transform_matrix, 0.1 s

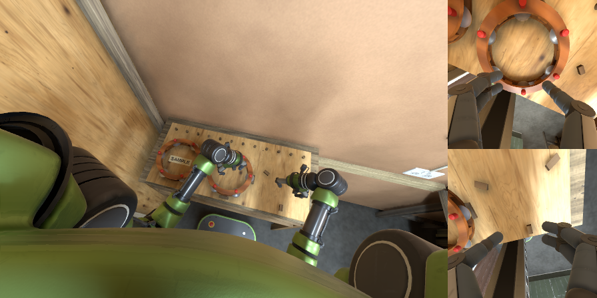R 347 -221 147, 0 0 -100, -18 -98 0, 60, tips 0 -39 138, 12 38 139, -12 38 138. L 373 50 158, 0 0 -100, 41 -91 0, 65, tips 0 42 146, 12 -40 146, -12 -40 146. Base. Camera 92 15 941, 43 11 -90, 24 -97 0
right matrix: 0.984 -0.178 0.000 0.347 -0.178 -0.984 -0.002 -0.221 0.000 0.002 -1.000 0.147; gripper: 0.060; thumb: 0.000 -0.039 0.138; index: 0.012 0.038 0.139; middle: -0.012 0.038 0.138
left matrix: 0.913 0.409 0.001 0.373 0.409 -0.913 -0.004 0.050 -0.001 0.004 -1.000 0.158; gripper: 0.065; thumb: 0.000 0.042 0.146; index: 0.012 -0.040 0.146; middle: -0.012 -0.040 0.146
base: 0.000 0.000 0.000

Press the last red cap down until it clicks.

right matrix: 0.984 -0.178 -0.001 0.347 -0.178 -0.984 -0.003 -0.220 0.000 0.003 -1.000 0.147; thumb: 0.000 -0.040 0.137; index: 0.012 0.038 0.138; middle: -0.012 0.037 0.138
left matrix: 0.913 0.408 0.000 0.362 0.408 -0.913 0.000 0.115 0.000 0.000 -1.000 0.158
